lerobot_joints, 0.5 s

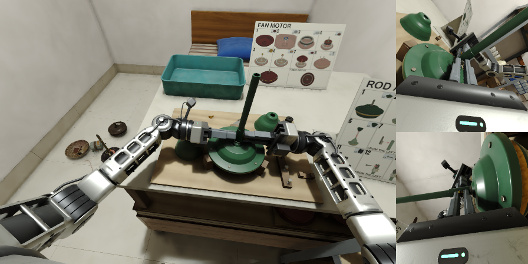R joints 22 23 -17 73 -61 82 -4, 453 -90 130, -2 100 3, 6 3 -100, 10. L joints 24 17 -33 83 -72 57 -44, 451 -42 131, 7 -100 -7, -80 -10 60, 9. Torso joints 462. Base. Head 8 49. Camera 117 11 512, 65 10 -75, 15 -99 0
{"right_j1.pos": 21.9, "right_j2.pos": 22.8, "right_j3.pos": -17.3, "right_j4.pos": 73.0, "right_j5.pos": -61.3, "right_j6.pos": 82.5, "right_j7.pos": -4.1, "right_grip.pos": 9, "left_j1.pos": 23.9, "left_j2.pos": 17.0, "left_j3.pos": -33.4, "left_j4.pos": 83.4, "left_j5.pos": -71.8, "left_j6.pos": 57.5, "left_j7.pos": -44.5, "left_grip.pos": 8, "t1.pos": 462.0, "forward.pos": 0.0, "left.pos": 0.0, "turn_left.pos": 0.0, "pan.pos": 8.4, "tilt.pos": 48.8}

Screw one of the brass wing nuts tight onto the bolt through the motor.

{"right_j1.pos": 23.2, "right_j2.pos": 25.3, "right_j3.pos": -21.8, "right_j4.pos": 72.5, "right_j5.pos": -57.1, "right_j6.pos": 80.1, "right_j7.pos": 25.2, "right_grip.pos": 0, "left_j1.pos": 21.7, "left_j2.pos": 13.7, "left_j3.pos": -28.3, "left_j4.pos": 83.6, "left_j5.pos": -77.0, "left_j6.pos": 61.0, "left_j7.pos": -105.1, "left_grip.pos": 0, "t1.pos": 462.2, "forward.pos": 0.0, "left.pos": 0.0, "turn_left.pos": 0.0, "pan.pos": 8.2, "tilt.pos": 48.7}
